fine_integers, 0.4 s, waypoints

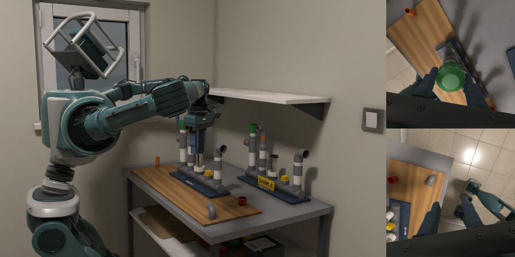R 398 -216 291, 0 0 -100, -81 -59 0, 39. L 553 380 291, 1 1 -100, 81 -59 0, 48. Base. Camera -52 -1352 568, 35 92 -17, 93 -35 1
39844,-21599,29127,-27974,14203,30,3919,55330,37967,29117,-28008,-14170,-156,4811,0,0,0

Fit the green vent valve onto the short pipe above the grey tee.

39870,-21588,29125,-27976,14204,32,3919,55311,37946,29018,-28008,-14171,-161,6111,2,5,0
